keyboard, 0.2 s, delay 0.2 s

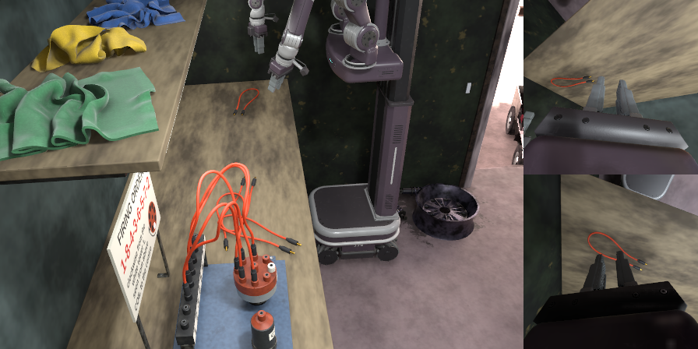R -57 774 2074, 0 100 -1, 47 -1 -88, 23. L 4 761 1633, -31 92 24, -62 -1 -78, 24. Base. Camera 1831, -3 58 81, 100 6 0

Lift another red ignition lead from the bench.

R> a6 f26 w12 e8
